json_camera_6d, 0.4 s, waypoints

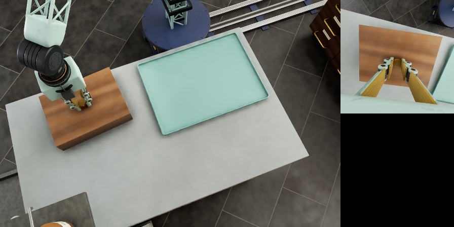R -336 -41 1061, 2 33 94, 90 -42 13, 28. Camera 1083, -2 -33 -94
{"arm": {"position": [-0.336, -0.041, 1.061], "rotation": [-0.434, -0.847, 0.308, 0.901, -0.415, 0.127], "gripper": 0.028}}

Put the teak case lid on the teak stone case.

{"arm": {"position": [-0.336, -0.040, 1.063], "rotation": [-0.434, -0.847, 0.307, 0.901, -0.415, 0.127], "gripper": 0.060}}
